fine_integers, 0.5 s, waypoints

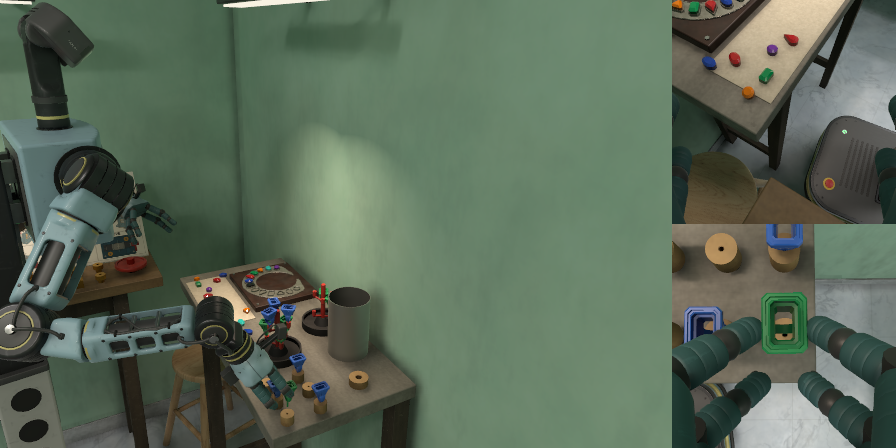R 280 -497 80, 50 -8 -86, -14 -99 1, 22, tips 19 -19 131, 19 20 131, -19 16 130, -19 -16 130. L 311 282 157, 28 -76 -59, -93 -37 5, 112, tips 19 66 131, 19 -66 131, -19 -66 131, -19 66 131. Base. Camera -127 -1200 741, 57 74 -36, 80 -61 2
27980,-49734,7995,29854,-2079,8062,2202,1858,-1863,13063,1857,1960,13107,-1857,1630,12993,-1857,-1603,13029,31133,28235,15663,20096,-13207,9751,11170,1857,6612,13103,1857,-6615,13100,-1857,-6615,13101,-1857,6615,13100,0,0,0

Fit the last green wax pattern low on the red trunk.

33338,-44872,16401,29871,-2071,8060,728,1858,-1700,13014,1857,1644,13088,-1857,1642,12988,-1857,-1613,13024,31142,28222,15665,20096,-13207,9753,11170,1857,6612,13103,1857,-6616,13100,-1857,-6616,13100,-1857,6615,13100,-2,-1,0
